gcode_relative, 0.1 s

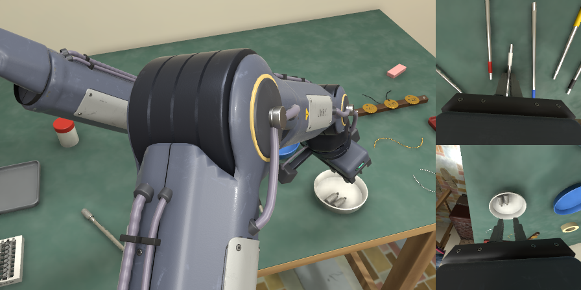R 687 -228 79, 41 -23 -88, 50 87 0, 21. L 542 29 14, 0 0 -100, 56 -83 0, 7. Camera 131 -233 655, 65 29 -70, 38 -92 -2

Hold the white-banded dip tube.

T2 G91 G1 X0.0 Y0.0 Z0.0 A0.0 B0.0 C0.0 S0.0
